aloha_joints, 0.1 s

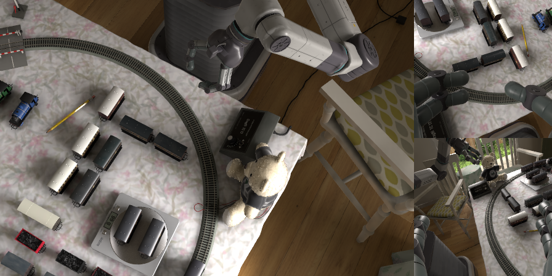R joints 53 43 15 120 120 -94 83, 532 -243 356, 12 94 -32, 95 -20 -23, 126, tips 0 -75 146, 12 74 147, -12 74 147. L joints 74 57 -23 114 -102 93 -68, 599 228 276, 55 -33 -77, -38 -92 12, 38, tips 0 33 131, 12 -23 131, -12 -23 131. Torso joints 122. Camera 1125 483 1336, -35 -14 -92, -50 86 6
[1.299, 0.990, -0.405, 1.995, -1.780, 1.614, -1.179, 0.30, 0.000, 0.033, 0.131, 0.012, -0.023, 0.131, -0.012, -0.023, 0.131, 0.918, 0.745, 0.257, 2.100, 2.097, -1.641, 1.442, 1.00, 0.000, -0.075, 0.146, 0.012, 0.074, 0.147, -0.012, 0.074, 0.147, 0.122]

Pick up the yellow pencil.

[1.415, 0.842, -0.557, 1.938, -1.890, 1.710, -1.100, 0.22, 0.000, 0.026, 0.130, 0.012, -0.018, 0.131, -0.012, -0.018, 0.131, 0.912, 0.753, 0.275, 2.090, 2.112, -1.654, 1.435, 1.00, 0.000, -0.075, 0.146, 0.012, 0.074, 0.147, -0.012, 0.074, 0.147, 0.122]
